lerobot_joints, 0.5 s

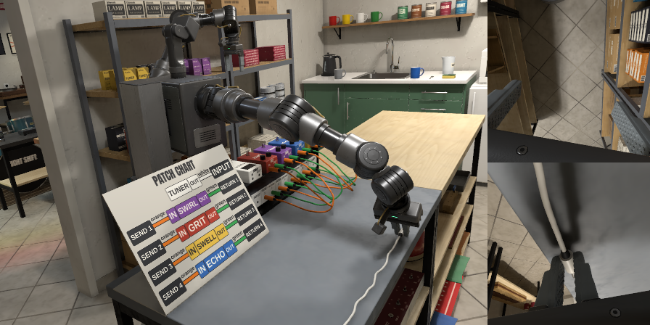R joints 63 98 -114 44 -17 61 59, 215 -871 23, 51 15 -85, -28 96 0, 13. L joints 148 18 -137 79 -84 56 130, 529 284 404, 0 0 -100, 0 100 0, 110. Torso joints 711. Base. Camera -679 -1401 576, 55 77 -31, 79 -60 -9
{"right_j1.pos": 62.9, "right_j2.pos": 98.2, "right_j3.pos": -114.3, "right_j4.pos": 43.8, "right_j5.pos": -17.3, "right_j6.pos": 60.9, "right_j7.pos": 58.5, "right_grip.pos": 12, "left_j1.pos": 147.6, "left_j2.pos": 17.7, "left_j3.pos": -137.4, "left_j4.pos": 78.7, "left_j5.pos": -84.0, "left_j6.pos": 56.3, "left_j7.pos": 129.9, "left_grip.pos": 100, "t1.pos": 710.6, "forward.pos": 0.0, "left.pos": 0.0, "turn_left.pos": 0.0}

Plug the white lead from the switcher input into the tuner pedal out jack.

{"right_j1.pos": 43.4, "right_j2.pos": 110.5, "right_j3.pos": -103.1, "right_j4.pos": 59.3, "right_j5.pos": -15.2, "right_j6.pos": 68.7, "right_j7.pos": 39.2, "right_grip.pos": 0, "left_j1.pos": 147.5, "left_j2.pos": 17.6, "left_j3.pos": -137.5, "left_j4.pos": 78.4, "left_j5.pos": -84.0, "left_j6.pos": 56.4, "left_j7.pos": 129.8, "left_grip.pos": 100, "t1.pos": 710.6, "forward.pos": -0.1, "left.pos": 0.0, "turn_left.pos": 0.0}
